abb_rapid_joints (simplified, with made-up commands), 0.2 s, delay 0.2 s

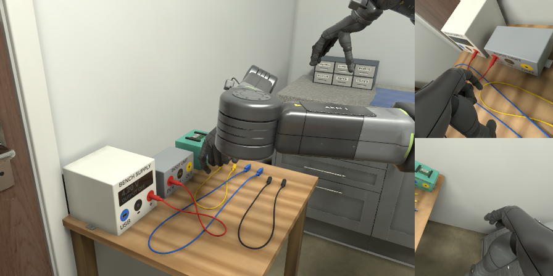R joints 127 29 -80 112 -94 98 -98, 433 -57 303, 0 0 -100, 100 0 0, 96, tips 15 -12 123, 21 106 124, 4 106 125, -13 107 122, -28 104 102. L joints 105 53 -97 110 70 -107 132, 483 311 87, 1 -12 -99, -20 -97 12, 41, tips 14 -9 117, 15 -87 120, 6 -44 74, -10 -40 66, -21 -39 59. Torso joints 207. Base. Camera -91 867 501, 69 -61 -39, -66 -75 1
T_ROB_R: MoveAbsJ [127.0,29.3,-80.4,112.0,-93.7,98.0,-98.2], v10, fine, tool0;
T_ROB_R: g_MoveTo 96.0;
T_ROB_R: Set_thumb [15.0,-12.0,123.1];
T_ROB_R: Set_index [21.1,105.6,124.2];
T_ROB_R: Set_middle [4.0,106.3,125.3];
T_ROB_R: Set_ring [-12.5,106.7,121.6];
T_ROB_R: Set_little [-28.1,104.4,102.2];
T_ROB_L: MoveAbsJ [105.1,53.4,-97.3,109.5,70.4,-106.9,132.0], v10, fine, tool0;
T_ROB_L: g_MoveTo 41.2;
T_ROB_L: Set_thumb [14.4,-9.0,117.0];
T_ROB_L: Set_index [14.6,-86.8,119.8];
T_ROB_L: Set_middle [6.1,-43.6,74.0];
T_ROB_L: Set_ring [-10.2,-40.0,65.8];
T_ROB_L: Set_little [-21.3,-39.3,59.1];
Set_torso [206.6];
Set_base [0.0,0.0,0.0];

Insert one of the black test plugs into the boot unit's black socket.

T_ROB_R: MoveAbsJ [127.1,29.3,-80.3,112.0,-93.6,98.1,-98.1], v10, fine, tool0;
T_ROB_R: Set_thumb [14.9,-12.0,123.1];
T_ROB_L: MoveAbsJ [105.5,45.9,-100.8,121.7,58.7,-102.5,119.6], v300, fine, tool0;
T_ROB_L: g_MoveTo 45.6;
T_ROB_L: Set_thumb [15.3,-5.9,122.1];
T_ROB_L: Set_index [14.7,-88.8,122.9];
T_ROB_L: Set_middle [6.0,-43.8,73.4];
T_ROB_L: Set_ring [-10.3,-40.1,65.4];
T_ROB_L: Set_little [-21.0,-39.3,59.3];
